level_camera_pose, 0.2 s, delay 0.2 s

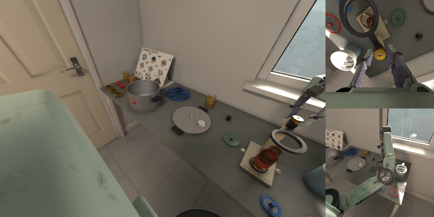R 501 298 299, 0 100 0, -25 0 97, 36. Base. Camera 548, 0 65 76, 100 0 0
R625575325500600500475500597036 B500500500

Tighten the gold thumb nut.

R625575325500600500475500597012
